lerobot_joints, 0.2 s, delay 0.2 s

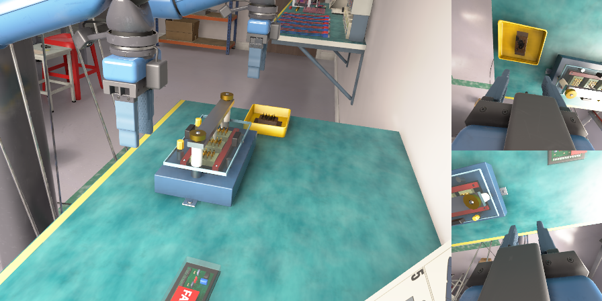R joints -9 -20 130 0 -109 8, 299 -181 160, 1 -1 -100, 3 -100 1, 42. L joints 11 -4 115 0 -111 -9, 397 278 158, 0 0 -100, 3 -100 0, 70. Torso joints 822. Base. Camera 565 -693 425, -21 87 -45, 96 26 6
{"right_j1.pos": -9.5, "right_j2.pos": -20.2, "right_j3.pos": 129.7, "right_j4.pos": -0.4, "right_j5.pos": -109.2, "right_j6.pos": 7.7, "right_grip.pos": 45, "left_j1.pos": 11.1, "left_j2.pos": -3.8, "left_j3.pos": 114.8, "left_j4.pos": 0.0, "left_j5.pos": -111.0, "left_j6.pos": -9.5, "left_grip.pos": 74, "t1.pos": 821.6, "forward.pos": 0.0, "left.pos": 0.0, "turn_left.pos": 0.0}

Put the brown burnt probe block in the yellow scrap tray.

{"done": true}
